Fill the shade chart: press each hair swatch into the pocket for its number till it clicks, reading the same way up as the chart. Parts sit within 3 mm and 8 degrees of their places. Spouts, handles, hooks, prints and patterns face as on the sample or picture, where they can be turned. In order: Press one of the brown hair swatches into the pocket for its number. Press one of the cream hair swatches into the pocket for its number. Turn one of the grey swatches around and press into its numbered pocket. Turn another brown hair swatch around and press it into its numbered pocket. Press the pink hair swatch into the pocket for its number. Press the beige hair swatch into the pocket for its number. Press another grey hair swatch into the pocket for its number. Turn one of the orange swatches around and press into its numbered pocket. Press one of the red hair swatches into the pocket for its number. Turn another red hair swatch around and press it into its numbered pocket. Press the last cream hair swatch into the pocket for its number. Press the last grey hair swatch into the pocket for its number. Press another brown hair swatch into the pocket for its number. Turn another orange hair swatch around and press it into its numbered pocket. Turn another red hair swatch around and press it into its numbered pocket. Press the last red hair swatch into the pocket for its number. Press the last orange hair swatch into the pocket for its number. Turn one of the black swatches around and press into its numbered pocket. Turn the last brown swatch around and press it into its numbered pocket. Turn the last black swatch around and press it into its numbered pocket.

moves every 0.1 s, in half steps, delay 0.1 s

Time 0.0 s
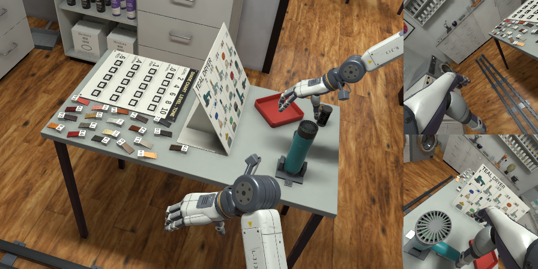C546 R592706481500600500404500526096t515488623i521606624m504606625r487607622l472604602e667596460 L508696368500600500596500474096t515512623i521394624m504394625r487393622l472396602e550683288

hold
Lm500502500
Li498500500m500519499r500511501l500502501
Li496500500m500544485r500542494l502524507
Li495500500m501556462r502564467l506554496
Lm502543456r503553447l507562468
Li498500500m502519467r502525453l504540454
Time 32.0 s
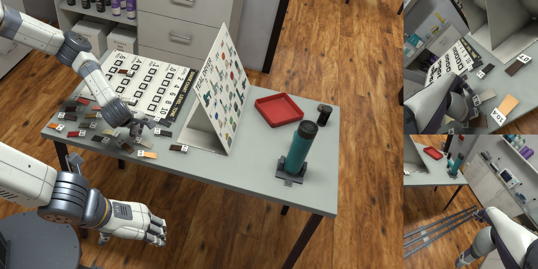C546 R473686353500600500596500527096t515488623i521606624m504606625r487607622l472604602e398576332 L459749482500600500471500404020t515478624i515429626m506457574r490460566l479461559e402693524

Lt500496500i500506500
Lt500494500i500506500
Lt500494500i501506500
Lt500497499i500504499
Lt500493498i501509497m500500498r500500499l500499499
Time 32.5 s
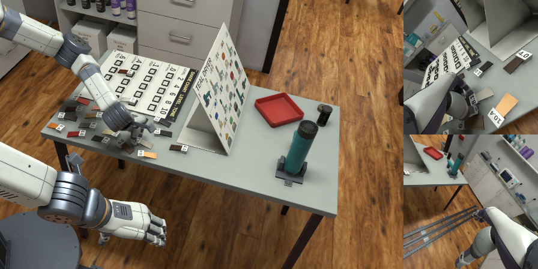C546 R473686353500600500596500527096t515488623i521606624m504606625r487607622l472604602e398576332 L459752482500600500471500404013t515473625i515435626m506457574r490460566l479461559e401694523

Lt501488496i502513495m500500497r500500497l500500497
L500498500t501486496i502513496l501500497
L500484500t501485496i502513496m500500497r500500497l501500497
L499470502500504500500m500500497r500500497l501499497e508484512
L498462511501520498500m500500497
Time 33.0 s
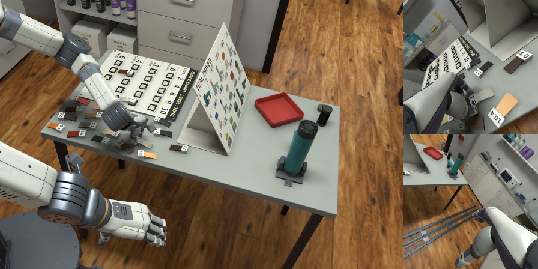C546 R473686353500600500596500527096t515488623i521606624m504606625r487607622l472604602e398576332 L459751482500600500471500404011t515473624i515436625m506457571r490460563l479461556e401693523

L498462527500538500500m500500497r500500497l500500498
L495466543500558500500m500500497r500499497l500500498
L494474550500568500500
L493480554500574500500m500500497r500499498l500499498e453446602
L494484553500576500500e447440599
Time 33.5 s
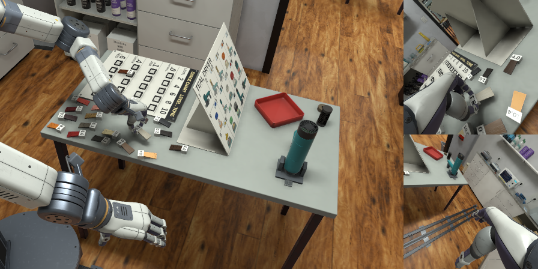C546 R473686353500600500596500527096t515488623i521606624m504606625r487607622l472604602e398576332 L458742491500600500434500425012t515473624i515436625m507456566r490459558l479460553e395683544

L494486553500576500500e438442591
L494490553499576502500m500499498r500499499l500499499e433442582
L494490556499576502500e429442574
L493492554498576499500e434440562
L494494553498576499500r499499499
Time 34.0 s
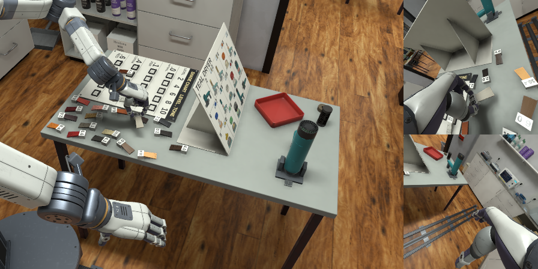C546 R473686353500600500596500527096t515488623i521606624m504606625r487607622l472604602e397576332 L457739503499600501403500475012t515473624i515436625m507456563r490458557l478459551e383671561

L494496553499574502500
L497496550499568502500
L496496544500562500500e489436519
L497498540498556499500e504436511
L500498537498550499500
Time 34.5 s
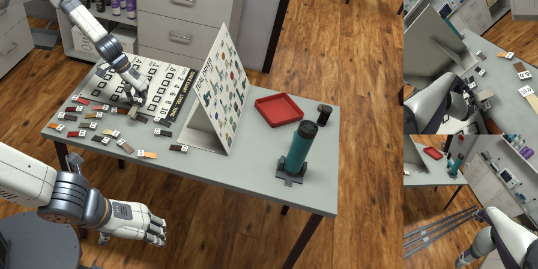C546 R473686353500600500596500527096t515488623i521606624m504606625r487607622l472604602e398576332 L455738515499600500406499535012t515473624i515436625m507455563r490458556l478459551e373656570

L500498534500546500500
L498498530500544500500
L497500534500550500500e483536501
L494502537500556500500e483550499
L492504543500564500500e498542493
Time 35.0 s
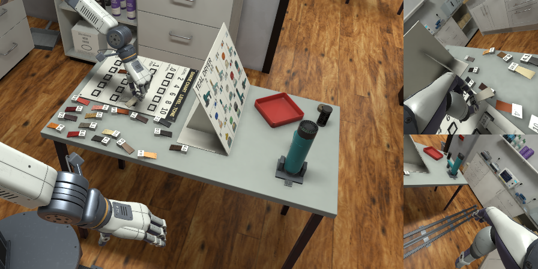C546 R473686353500600500596500527096t515488623i521606624m504606625r487607622l472604602e397576332 L455738524500600501428499570012t515473624i515436625m507455563r490458556l478459551e373652571

L494504547500570500500e520532486
L497506550499576502500e537522479
L496510551500578500500
L495514549500574500500
L495516546500566500500
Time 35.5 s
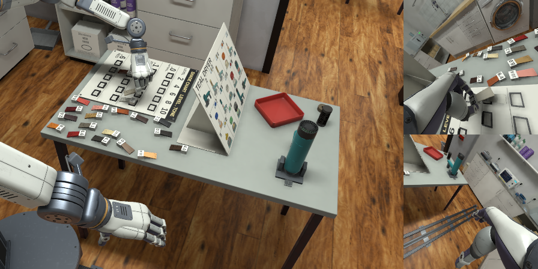C546 R473686353500600500596500527096t515488623i521606624m504606625r487607622l472604602e397576332 L453739536500600500480500598012t515473624i515436625m507455563r490458556l478459551e378660567

L496520539500556500500
L497522529502544501500
L497522519502530501500t502486497
L498520511502516501500
L498514506
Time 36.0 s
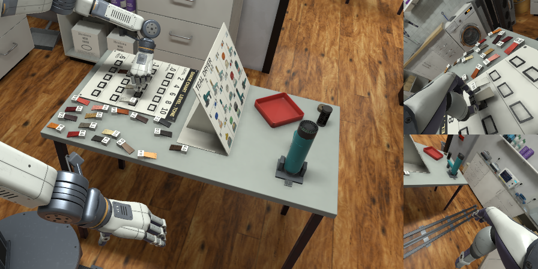C546 R473686353500600500596500527096t515488623i521606624m504606625r487607622l472604602e397576332 L453744545500600500524500597012t515473624i515436625m507455563r490458556l478459551e389665559

hold
L500502500
hold
hold
L500508500500502500500t502483495i502515495
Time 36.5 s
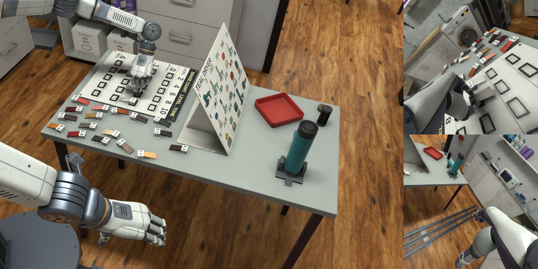C546 R473686353500600500596500527096t515488623i521606624m504606625r487607622l472604602e397576332 L452746546500600500526500597012t515473625i515436625m507455563r490458556l478459551e390666558

L498516499t502482495i503516495
L500518497500502500500t502481495i503517495
L504512498
L504506498
L501504496
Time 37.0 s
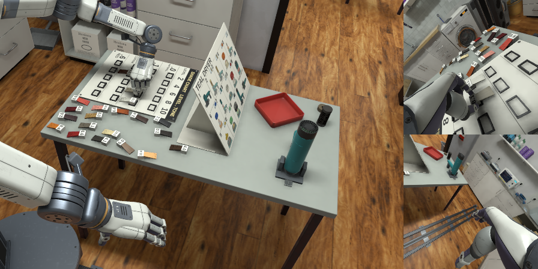C546 R473686353500600500596500527096t515488623i521606624m504606625r487607622l472604602e397576332 L453749545500600500527500596011t516472624i516436626m507455563r490458556l478459551e391667556

L500504494
L498504496e502494501
L498506499
L499506502
hold
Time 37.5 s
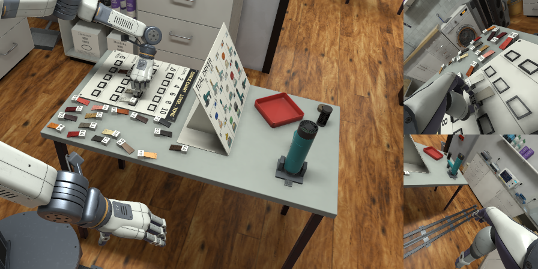C546 R473686353500600500596500527096t515488623i521606624m504606625r487607622l472604602e397576332 L452750545500600500527500596011t516472625i516436626m507455563r490458556l478459551e392667556

hold
hold
L500514500t501479493i503520493
L499522502t502474490i504525490
L497524500t502473490
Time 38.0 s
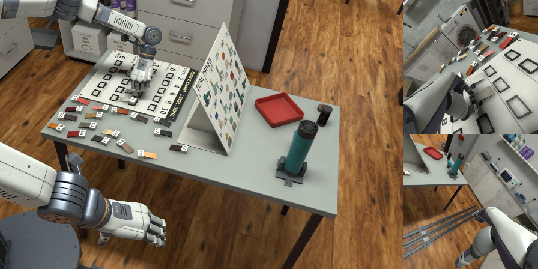C546 R473686353500600500596500527096t515488623i521606624m504606625r487607622l472604602e397576332 L452751545500600500527500596011t516472624i516437626m507455563r490458556l478459551e392667556

L497526500
Li502525490
hold
hold
hold
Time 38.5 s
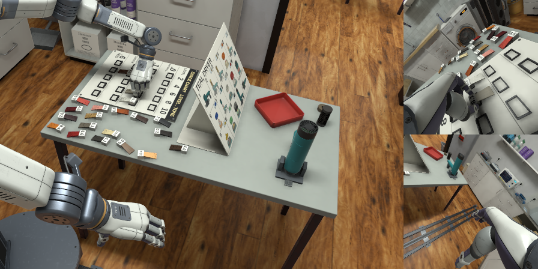C546 R472686353500600500596500527096t515488623i521606624m504606625r487607622l472604602e398576332 L452751545501600500527500596011t516472624i515437625m507455563r490458556l478459551e392668555

hold
L499512502t501486496i502513496
L499502502t499500500i499500500
L502500501t500502500i500498500
L502498501t500504500i500496500
L500486500t500505500i500494500m500500502r500501502l500501501
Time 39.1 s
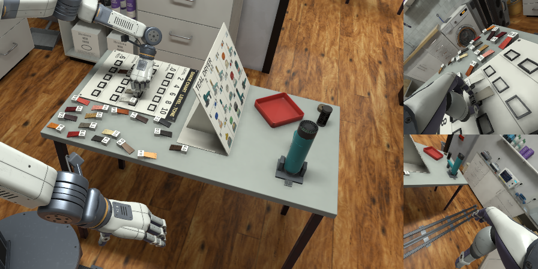C546 R473686353500600500596500527096t515488623i521606624m504606625r487607622l472604602e397577332 L452751545500600500527500596015t516475624i515434625m507455563r490458556l478459551e392668556

L500472497t500505500i500493500m500501506r501503503l501503503
L500460479t500502500i500496500m500500507r500502506l501502505
L502456454500502500500m500500506r500501504
L502460423t500499500m500500506r500500503e494474513
L504470403500502500500r500500502l500499503e500478506
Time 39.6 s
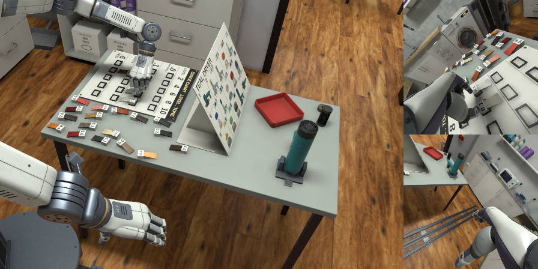C546 R473686353500600500596500527096t515488623i521606624m504606625r487607622l472604602e397576332 L453743539500600500528500596022t516479624i515428625m507456570r490460562l479461556e390664559

L503484398500502500500m500500502r500500502l500500504
L504496409m500500501r500500502
L502510430500502500500t499500500r500500502
L502516452r500500502
L502516473
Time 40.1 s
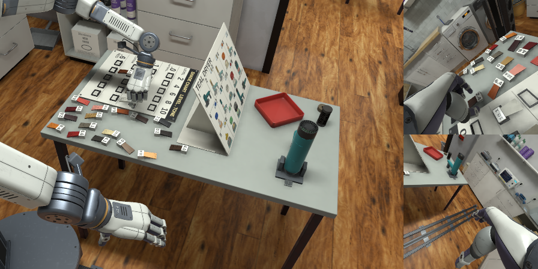C546 R473686353500600500596500527096t515488623i521606624m504606625r487607622l472604602e397576332 L453741517500600501530499596021t515478624i515428625m507456574r490460565l478461560e392662558

L500514487
hold
L500504500
hold
hold
L494520498
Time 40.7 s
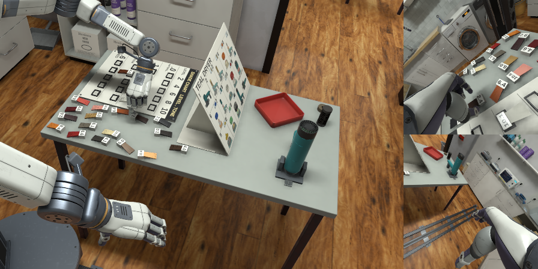C546 R473686353500600500596500527096t515488623i521606624m504606625r487607622l472604602e397576332 L453743515500600501530499596021t515478624i515428625m507456574r490460566l478461560e393664557

L490540494e501514493
L491548495e503518490
L495540496t500496500i500505500
L498526499
L500512500498500499500t500496500i500505500
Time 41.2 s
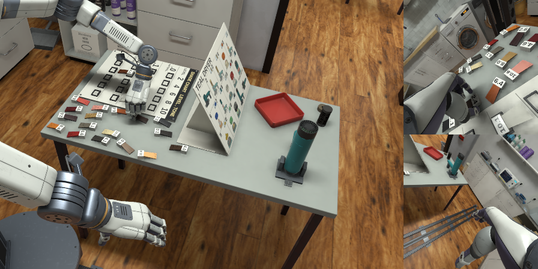C546 R473686353500600500596500527096t515488623i521606624m504606625r487607622l472604602e397576332 L452752514500600501530500596018t515476624i515430625m507456574r490460566l478461560e393668555

L500502500t500496500i500505500
Li500505500
Lt500501500i500501500
Lt501496499i501505498l500500499
Lt501491498i501509497m500500497r500500498l501500497
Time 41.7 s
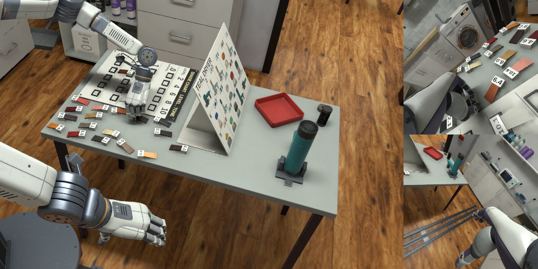C546 R473686353500600500596500527096t515488623i521606624m504606625r487607622l472604602e397576332 L452752514500600500530500596013t515474624i515435626m507456574r490460566l478461560e393669555

L500496500t501487497i501512497r500500497
L500484500t501487497m500500497
L500470503500496500500t501487497i502511497m500500497r500500497l501500497
L499462517500480500500i502512497m500500497r500500497
L495462533500462500500m500500497
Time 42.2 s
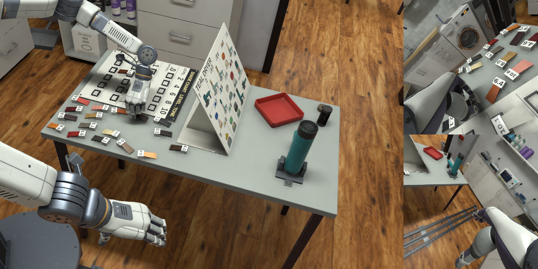C546 R473686353500600500596500527096t515488623i521606624m504606625r487607622l472604602e397576332 L452749514500600500529500596012t515473624i515436625m507456570r490460563l479461556e392667556

L494466550500442500500m500500497r500500497l500500498e440472549
L492474559499430502500e429470550
L492480564499424502500i502512496m500500497r500499497l500500498e423472547
L494486563500424500500e424476540
L494486563500422500500m500500497l500499499e425472536
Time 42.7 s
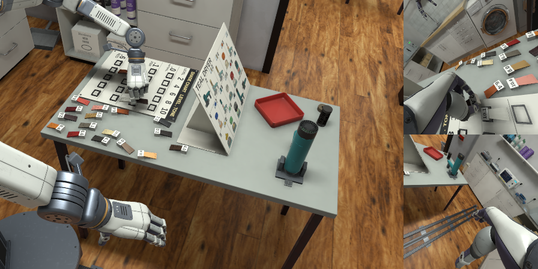C546 R473686353500600500596500527096t515488623i521606624m504606625r487607622l472604602e398576332 L450742526500600500480500598012t515473624i515436626m507456566r490460559l479461553e377661567

L494488563498424499500
L494490563500424500500m500499498r499499499l500499499
L494494563500424500500
L493494560500424500500
L493496560500428500500r500498499l500499499
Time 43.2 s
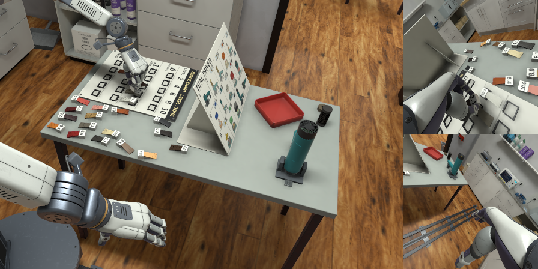C546 R473686353500600500596500527096t515488623i521606624m504606625r487607622l472604602e397577332 L449739542500600500424500565012t515473624i516436625m507455563r490459557l478460552e361654574

L494496556500432500500
L494498553500434500500
L494498553500432500500e466512503
L495498559500428500500
L494500566500422500500
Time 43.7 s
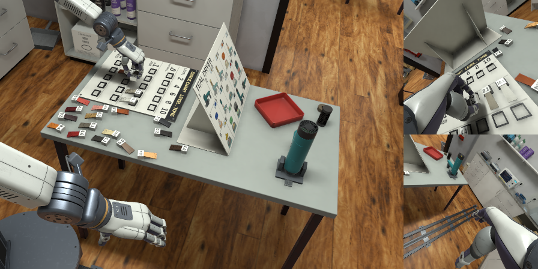C546 R473686353500600500596500527096t515488623i521606624m504606625r487607622l472604602e397576332 L447738557500600500400500505012t515473624i516436625m507455562r490457556l478459551e351652576

L494500566501420498500
L495502564501422498500
L495504564500422500500
L495506564500422500500
L495510564502422501500
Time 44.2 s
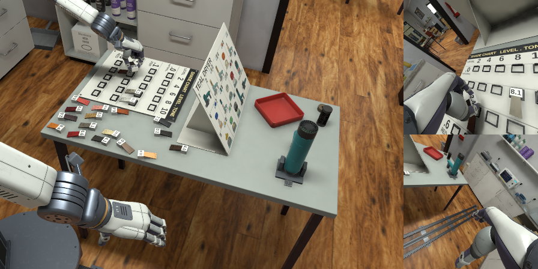C546 R473686353500600500596500527096t515488623i521606624m504606625r487607622l472604602e397576332 L446739573500600499419500442012t515473624i516436625m507455562r490457556l478459551e351656575

L493514560502426501500e538512493
L494518553500434500500e539514491
L496518544500444500500
L497524534500456500500
L498524524502470501500
